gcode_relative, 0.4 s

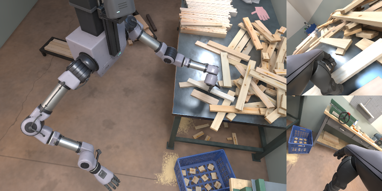R 359 -506 861, 0 0 -100, 100 0 0, 96, tips 15 -12 123, 26 105 124, 5 106 125, -16 106 122, -40 102 103. L 631 427 850, 0 0 -100, -1 -100 0, 58, tips 15 -10 125, 24 -84 126, 5 -83 125, -14 -84 122, -36 -84 110. Base. Camera 692 -638 2119, -31 48 -82, 85 52 -2

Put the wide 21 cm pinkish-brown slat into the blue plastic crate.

T2 G91 G1 X-0.2 Y0.2 Z-16.4 A0.0 B0.0 C0.0 S58.2
